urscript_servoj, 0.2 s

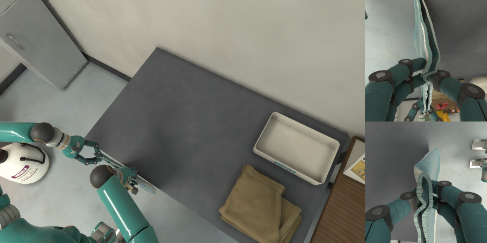R joints 148 61 -94 106 116 -84 -107, 464 -86 257, 14 0 -99, -99 1 -14, 0, tips 0 -9 146, 12 4 147, -12 4 147. L joints 141 80 -93 114 -54 63 58, 462 93 265, 12 -47 -87, 99 0 14, 0, tips 0 7 146, 12 -7 147, -12 -5 147. Torso joints 396. Base. Camera 499 -410 1170, 28 29 -92, 53 -84 -10
servoj([2.5770, 1.0611, -1.6433, 1.8486, 2.0299, -1.4704, -1.8655]) # right
rq_move(255) # right
set_thumb([0.000, -0.009, 0.146]) # right
set_index([0.012, 0.004, 0.147]) # right
set_middle([-0.012, 0.004, 0.147]) # right
servoj([2.4690, 1.3930, -1.6191, 1.9874, -0.9504, 1.0917, 1.0175]) # left
rq_move(255) # left
set_thumb([0.000, 0.007, 0.146]) # left
set_index([0.012, -0.007, 0.147]) # left
set_middle([-0.012, -0.005, 0.147]) # left
set_torso([0.396])
set_base([0.000, 0.000, 0.0000])

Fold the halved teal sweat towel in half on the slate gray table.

servoj([2.5618, 1.0561, -1.6464, 1.8481, 2.0164, -1.4595, -1.8655]) # right
set_thumb([0.000, 0.022, 0.126]) # right
set_index([0.012, -0.019, 0.133]) # right
set_middle([-0.012, -0.022, 0.132]) # right
servoj([2.4530, 1.3897, -1.6235, 1.9863, -0.9605, 1.0790, 1.0110]) # left
set_thumb([0.000, -0.025, 0.125]) # left
set_index([0.012, 0.019, 0.133]) # left
set_middle([-0.012, 0.020, 0.132]) # left
